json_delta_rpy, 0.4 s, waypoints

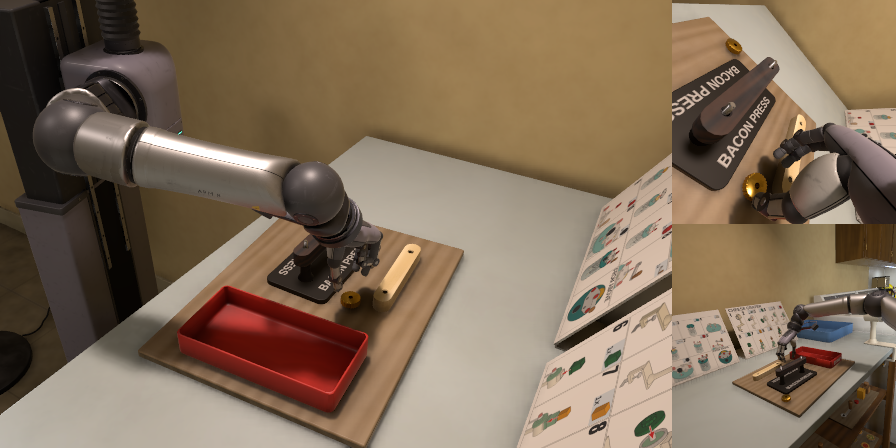R 548 -282 62, -1 -1 -100, 41 91 -1, 39, tips 13 14 105, 21 65 105, 5 65 105, -8 34 51. Base. Camera 682 -906 559, -21 81 -54, 97 26 3

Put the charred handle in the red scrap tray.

{"arm": {"position": {"x": -41.7, "y": 57.9, "z": 52.6}, "rotation": {"roll": 0.3, "pitch": -0.6, "yaw": -48.4}, "grip": 0.49, "thumb": {"thumb_x": 0.1, "thumb_y": -0.7, "thumb_z": 0.0}, "index": {"index_x": -1.0, "index_y": 0.3, "index_z": 0.0}, "middle": {"middle_x": 0.0, "middle_y": 0.4, "middle_z": 0.0}, "ring": {"ring_x": 0.0, "ring_y": -0.6, "ring_z": 4.6}}, "base": {"forward": 0.0, "left": 0.1, "turn_left": 0.0}}
